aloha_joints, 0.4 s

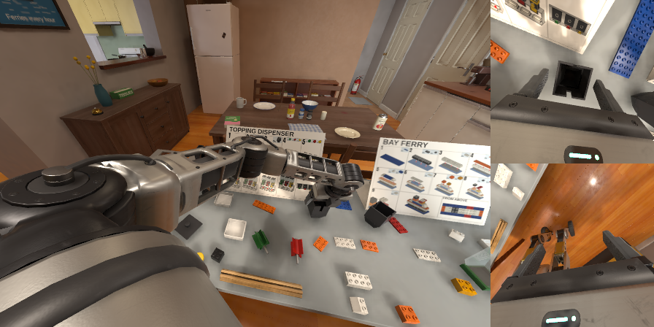R joints 103 79 -98 143 -85 91 -116, 270 -260 260, 0 0 -100, 0 -100 0, 110. L joints 72 15 -92 60 -123 76 94, 586 144 82, 25 23 -94, 68 -73 0, 86. Torso joints 475. Base. Head 45 38. Camera 101 61 581, 56 56 -61, 71 -71 0
[1.248, 0.268, -1.602, 1.039, -2.146, 1.327, 1.645, 0.79, 1.801, 1.373, -1.718, 2.494, -1.480, 1.583, -2.023, 1.00, 0.475, 0.000, 0.000, 0.000, 0.786, 0.662]

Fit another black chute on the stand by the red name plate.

[1.224, 0.251, -1.609, 0.990, -2.157, 1.289, 1.632, 0.79, 1.801, 1.373, -1.718, 2.494, -1.480, 1.583, -2.023, 1.00, 0.475, 0.000, 0.000, 0.000, 0.785, 0.662]
